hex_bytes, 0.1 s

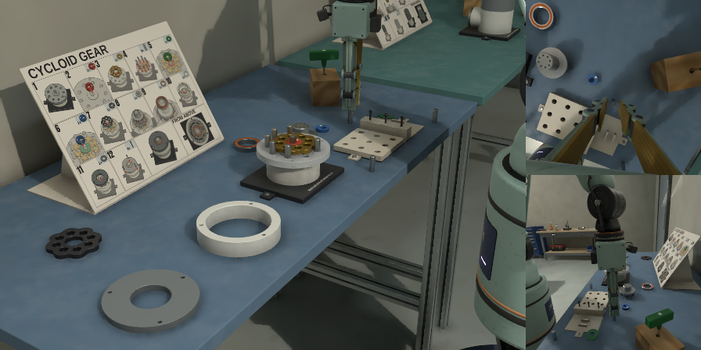R 205 589 1630, 0 100 0, 31 0 95, 30. Base. Camera 653, -1 44 90, 100 2 0

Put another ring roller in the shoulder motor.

7FC7FC84E800800800D4A800800800
